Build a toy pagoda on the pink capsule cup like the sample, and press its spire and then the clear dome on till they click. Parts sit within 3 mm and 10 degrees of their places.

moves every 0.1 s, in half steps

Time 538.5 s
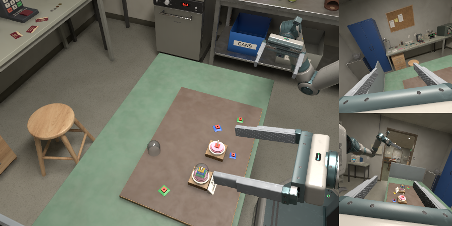C548 R591661445455507411410496544128e668727500 L526617328413529540544513589128e602649237

R502498501 L504498501
R502496501 L504494501
R502488501e500490500 L502486501e500488500
R504476501e500478498 L502474501e500476500
R504462501e500462498 L502460501e500462500
R504448501e498450500 L504448501e502448500
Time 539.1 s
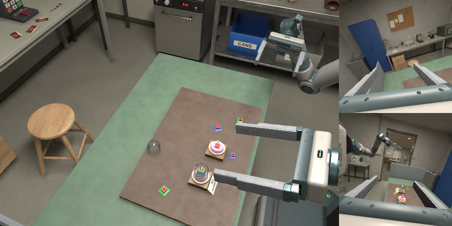C548 R591658445455507411410496544128e667725500 L526614328413529540545513589128e602646237

R502436501e495440505 L504436501e503432497
R502430501e491436506 L504430501e503426497
R502430501e491436506 L502430501e503424497
R502438501e496440501 L502436501e501436498
R502442501e500442500 L502440501e502440500
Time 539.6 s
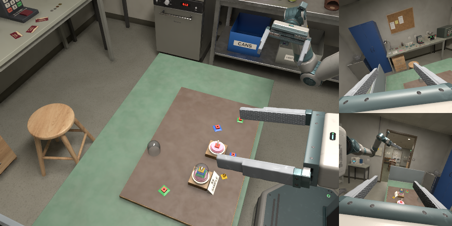C548 R591646445455507411410496544128e666713501 L526601328413529540545513589128e602633236

R502442501e501444498 L504440501e500442500
R504440501e500442500 L504440501e500440500
R504442501e500444498 L504442501e500442500
R504440501e498444500 L504440501e502442500
R502444501e500444498 L504442501e500444500
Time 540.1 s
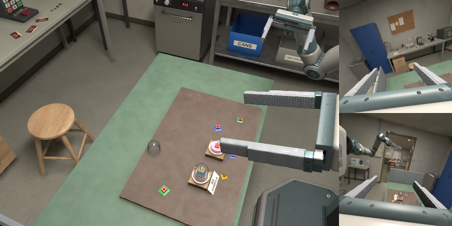C548 R591635445455507411410496544128e666701501 L526590328413529540545513589128e602622236

R502442501e500442500 L502440501e500442500
R502442501e500442498 L502442501e500442500
R502440501e498442500 L502438501e502440500
R502440501e498442500 L504440501e502442500
R502442501e500442500 L504440501e500442500
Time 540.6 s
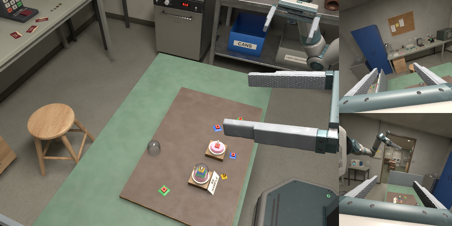C548 R591623445455507411410496544128e666690501 L526579328413529540545513589128e602610236

R504442501e500442500 L504440501e500442500
R504444501e501444498 L504442501e500444500
R504444501e501444498 L504444501e500446500
R502450501e504448493 L504450501e499454502
R502458501e506454492 L502458501e497464503
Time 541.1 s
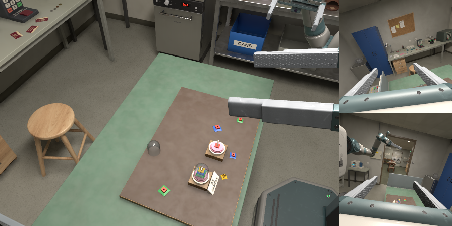C548 R591613445456507411410496544128e667679501 L526568328413529540545513589128e602600236

R502472501e506470492 L502472501
hold
hold
hold
hold
hold
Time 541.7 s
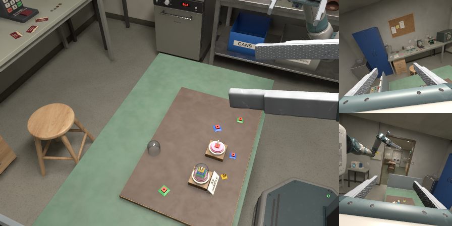C548 R591609445455507411410496544128e668675500 L526565328413529540545513589128e601598237

L502498501
L496502501502500500500
L486510503503500497500
L477516506505500495500
L468524506506500492500e489512507
L461530508508502492500
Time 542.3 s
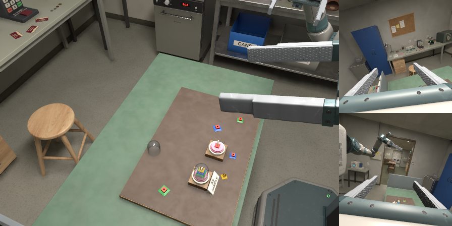C548 R591609445455507411410496544128e668675500 L522567328414530540545510589128e601598237

L453540510510502491500
L443550512510502489500e483526515
L438560515511500487500e483526513
L433570519511500487500e478532518
L429584522511500485500e476534520
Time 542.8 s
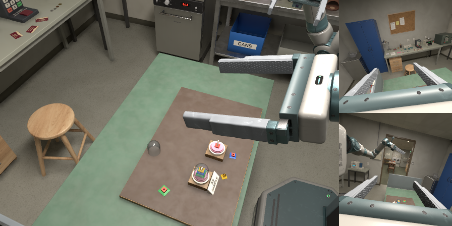C548 R591609445455507411410496544128e667675500 L511578330417534543546500589128e598604240

L426596525511502485500e477538522
L422608528510502483500e477538522
L423620531508502484500e474542527
L427632537506500484500e469544532
L430644542504502484500e467542535
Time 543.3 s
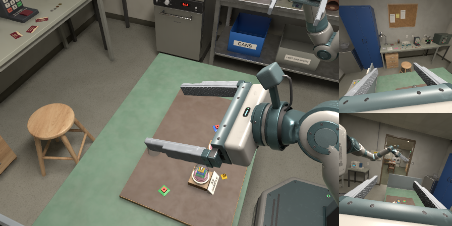C548 R591609445455507411410496544128e667675500 L495599336421541547546489588128e593611244

L435654547502502483500e466542535
L442664549500504484500e466540537
L451672553498504484500e465540540
L460676555495506487500e465538542
L470678555493506487500e466538544
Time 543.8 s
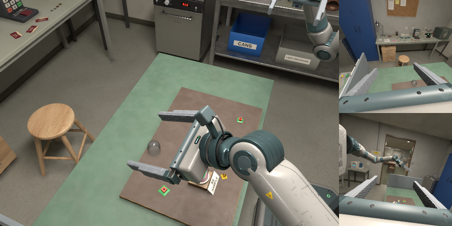C548 R591609445455507411410496544128e667675500 L483632345427549548547483587128e587619251

L481680554491508488500e466536544
L491680554489508488500e467534543
L500674551487510491500e467532543
L508668548485512491500e469528543
L515662544484514494500e469526543
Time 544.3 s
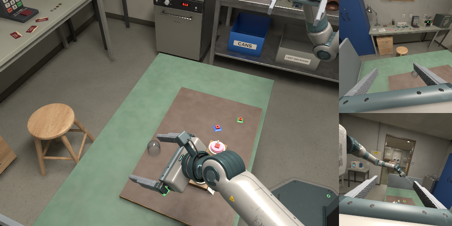C548 R591609445455507411410496544128e667675500 L480667356434558549551486585128e581625259

L520652538484514494500e471522540
L525642533484514496500e473520540
L525630527484514496500e476516535
L528618522485514498500e478514534
L529606517485514498500e479512530
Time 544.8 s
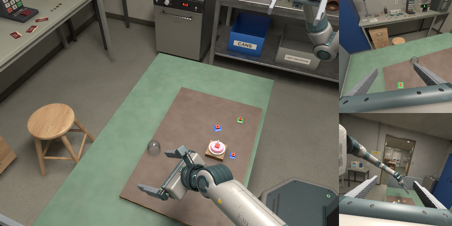C548 R591609445455507411410496544128e668675500 L483693362440564548558492581128e576629266

L528592514487514499500e480510528
L525578510489512499500e482508525
L522566507489510499500e485506522
L520552505491508498500e486504520
L515538502494506500500e489502515
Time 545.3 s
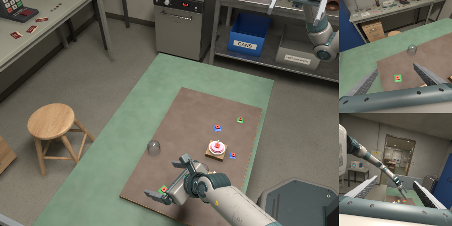C548 R591609445455507411410496544128e667675500 L488711364445569548565499576128e574631270

L513524501
L508514500
L506506500498502500500
hold
hold
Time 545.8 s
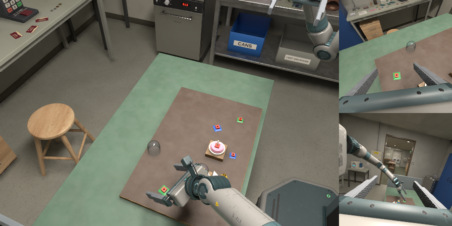C548 R591609445455507411410496544128e668675500 L489715364446570548566500575128e573631271

hold
hold
hold
L504496501
L504494501
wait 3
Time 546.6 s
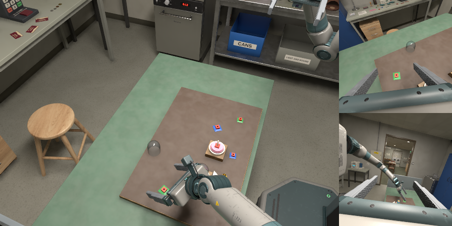C548 R591609445455507411410496544128e668675500 L490714364446570548566500575128e573631271

L500514500500500500460
L498532500500500500460
L498556500500500500460
L499568502500500500460
L500566500500500500460
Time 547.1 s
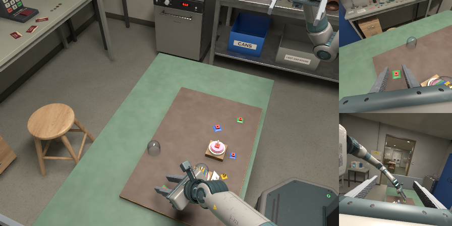C548 R591609445455507411410496544128e668675500 L489723364447570548566500575034e573634274

L500552500500500500482
L502530500
L502514500
hold
hold
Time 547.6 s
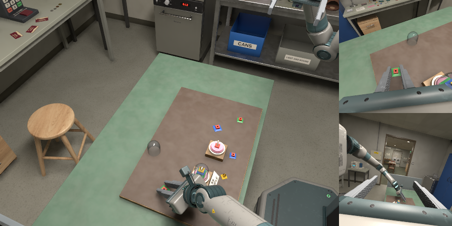C548 R591609445455507411410496544128e668675500 L489728364447570548567500575030e573638277

hold
hold
L500498500500500500483
hold
hold
L502498501
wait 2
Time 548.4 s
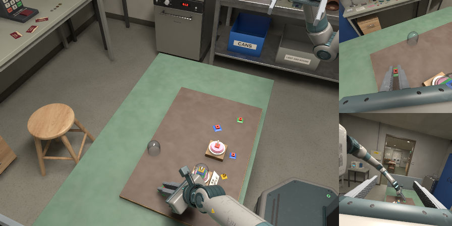C548 R591609445455507411410496544128e668675500 L488728364447570548567500575015e573638277

L504474501
L507448504500496500500
L522414515500492500500
L543396533500488500500
L568400551500484500500e522510482
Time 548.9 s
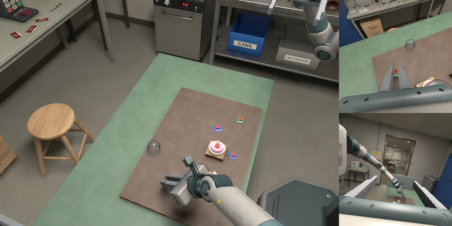C548 R591609445456507411410496544128e668675500 L492716367445570545563500577015e574635273

L587414569500482500500
L603438582500480500500
L611454588500480502500
L615466591500478502500
L615472591500478502500
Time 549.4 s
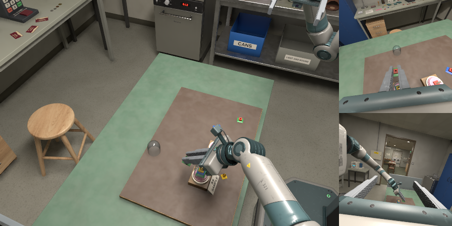C548 R591609445456507411410496544128e668675500 L512706383439570538553500585015e578644276

L618474592500478502500
L618478592500478500500
L617488590500480500500
L610498586500482500500
L589514567
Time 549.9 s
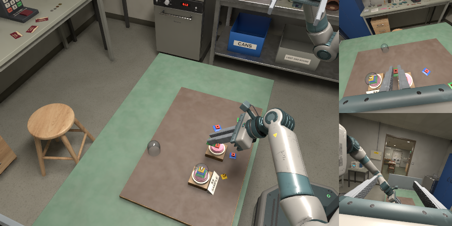C548 R591609445456507411410496544128e668675500 L534703401435570529541500591015e581660294

L561524547500492500500
L534524522
hold
hold
L502500500
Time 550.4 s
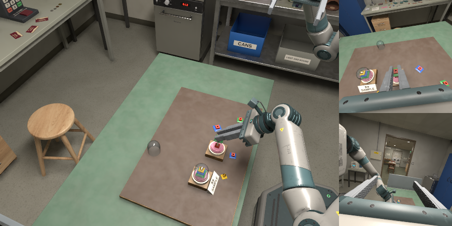C548 R591609445455507411410496544128e668675500 L540707405434570527538500592015e584666302

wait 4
L500500498
hold
hold
L501498498
hold
hold
L501500498
L501504498
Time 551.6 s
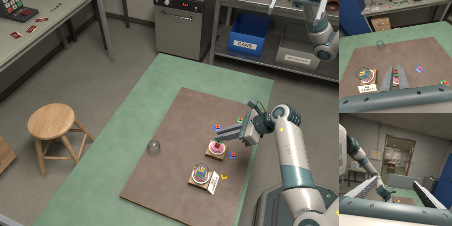C548 R591609445455507411410496544128e668675500 L540707405434570527538500592015e584666302

L501508496
L501512498
L501514498
L501514498
L502514500e511510501
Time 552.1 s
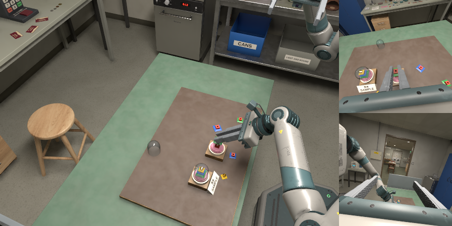C548 R591609445455507411410496544128e668675500 L540709405434570527538500592015e585666302

L502514500e511510501
L502514500e509508502
L501512498
L501514498
L501514498
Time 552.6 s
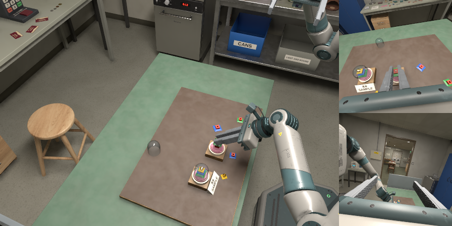C548 R591609445455507411410496544128e667675500 L540712405434570527538500592015e587668301

L502514500
L502514500
L502514500
L502514500
L502510500
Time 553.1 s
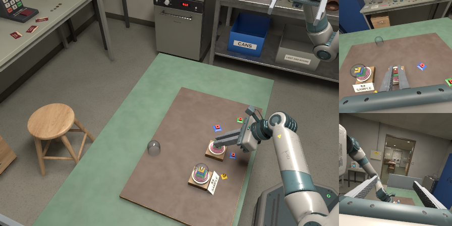C548 R591609445455507411410496544128e667675500 L540716405434570527538500592015e588668301

L502506500
hold
hold
hold
L501500498500500500513
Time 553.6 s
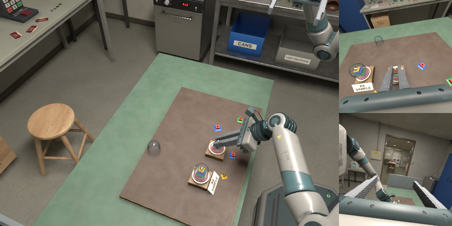C548 R591609445455507411410496544128e667675500 L540716405434570527538500592016e588668302

hold
hold
hold
L504488499
L508472498500498500500
L521468493500494500512
